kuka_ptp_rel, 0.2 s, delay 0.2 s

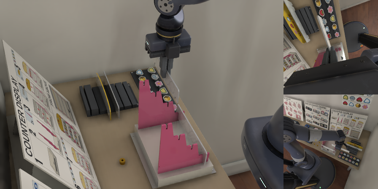R joints 36 22 101 -1 57 46, 359 -223 164, 0 -1 -100, -99 -13 0, 2. Torso joints 495. Base. Camera 591 582 788, -15 -75 -65, -98 18 3

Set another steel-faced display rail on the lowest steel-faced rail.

PTP_REL {A1 -6.82, A2 -2.89, A3 4.02, A4 0.00, A5 -1.11, A6 6.83}
GRIP(0.4)
